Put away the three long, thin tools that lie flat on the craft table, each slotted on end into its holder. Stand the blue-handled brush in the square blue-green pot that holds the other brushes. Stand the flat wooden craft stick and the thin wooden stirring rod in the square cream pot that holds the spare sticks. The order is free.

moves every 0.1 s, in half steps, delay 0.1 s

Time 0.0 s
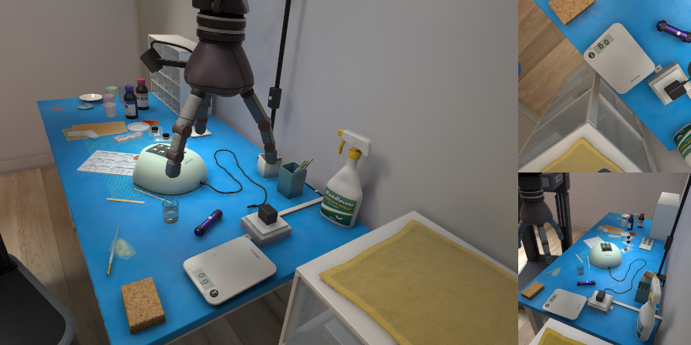C530 R492554361500600500557500582142t500418647i571541647m429541647e467492364

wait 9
R498500501
R490500501500506500500t500506500i495497500m505497500
R480500502500514500500t500512500i490494500m510494500
R466500504500526500500t500511500i490494500m510494500
R456500506500534500500t500509499i491495499m509495499
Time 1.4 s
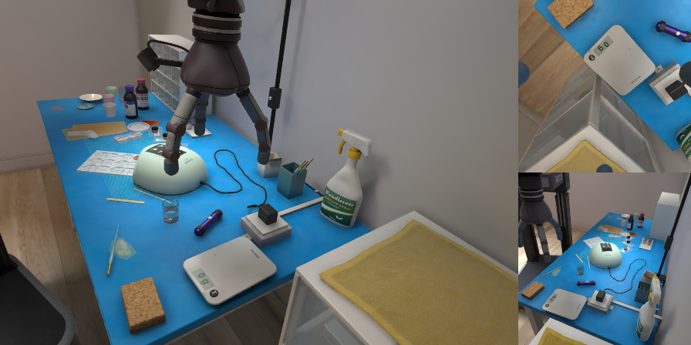C530 R490554361500600500561500579129t500427647i563536647m437536647e466492364

R446500507500540500500t500506500i491495500m509495500
R442500508500544500500t500505500i490495500m510495500
R438500507500546500500t500506500i490494500m510494500
R438500507500546500500t500507500i490494500m510494500
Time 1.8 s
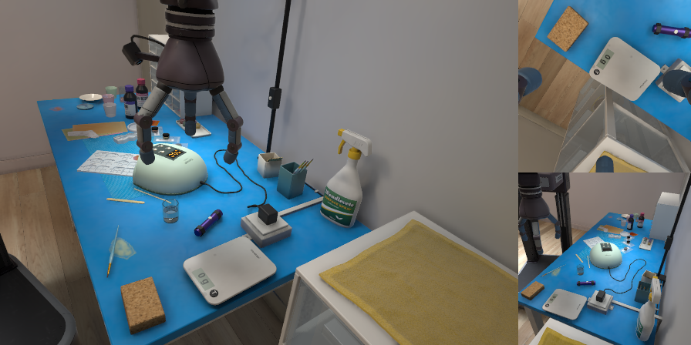C530 R482554362500600500576500565109t500435647i553531647m447531647e457492365

R436500508500546500500t500508500i490494500m510494500
R438500509500546500500t500508500i490494498m510494498
R436500510500548500500t500508500i490494494m510494494
R438500509500548500500t500508500i490494490m510494490
